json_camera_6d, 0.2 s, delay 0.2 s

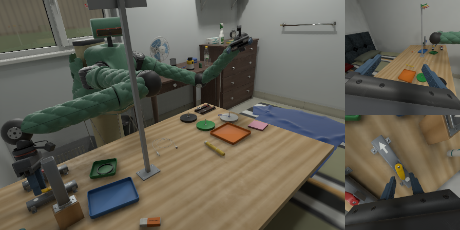R -457 254 731, 25 95 17, 24 11 -96, 36. L 365 -373 1168, -35 48 -80, -82 26 52, 110. Base. Camera 555, -8 -90 -42
{"right": {"position": [-0.457, 0.254, 0.731], "rotation": [0.937, -0.280, 0.207, 0.245, 0.107, -0.964], "gripper": 0.036}, "left": {"position": [0.365, -0.373, 1.168], "rotation": [-0.458, -0.836, -0.304, -0.816, 0.259, 0.517], "gripper": 0.110}, "base": [0.000, 0.000, 0.000]}

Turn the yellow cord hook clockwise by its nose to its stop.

{"right": {"position": [-0.455, 0.259, 0.732], "rotation": [0.940, -0.277, 0.199, 0.237, 0.110, -0.965], "gripper": 0.029}, "left": {"position": [0.365, -0.373, 1.167], "rotation": [-0.458, -0.836, -0.303, -0.816, 0.260, 0.517], "gripper": 0.110}, "base": [0.000, 0.000, 0.000]}
